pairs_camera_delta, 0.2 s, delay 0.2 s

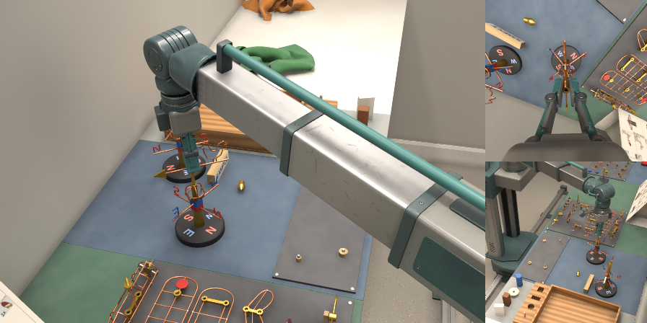R -97 0 1019, 8 79 61, 27 57 -77, 12. Base. Camera 784, -5 -79 -61

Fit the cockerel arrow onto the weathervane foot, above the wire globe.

position x=+1 y=+10 z=+7 rotation rx=+0.0 ry=+0.1 rz=-0.1 grip=-12 | base forward=+0 left=+0 turn_left=+0.0
